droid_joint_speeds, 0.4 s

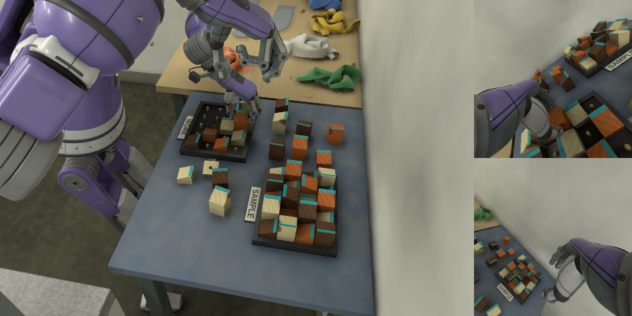R joints 152 86 -97 132 -87 93 -134, 335 -300 410, 1 0 -100, 100 0 1, 51, tips 15 14 124, 24 80 126, 6 80 125, -10 40 66. L joints 77 33 -100 129 20 -83 88, 349 12 67, 1 -1 -100, -97 26 -1, 33, tips 15 -22 124, 23 -71 126, 7 -71 125, -10 -44 56. Torso joints 514. Base. Camera 298 -804 730, 3 70 -71, 100 -5 -1

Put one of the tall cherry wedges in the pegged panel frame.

[0.00, 0.00, 0.00, 0.00, 0.00, 0.00, 0.00, 0.47, 0.000, 0.000, 0.000, 0.000, 0.000, 0.000, 0.000, 0.000, 0.000, 0.000, 0.000, 0.000, -0.04, 0.00, -0.02, -0.04, -0.05, 0.03, 0.00, 0.82, 0.000, 0.000, 0.000, 0.000, 0.000, 0.000, 0.000, 0.000, 0.000, 0.000, 0.000, 0.000, 0.000, 0.000, 0.000, 0.000]
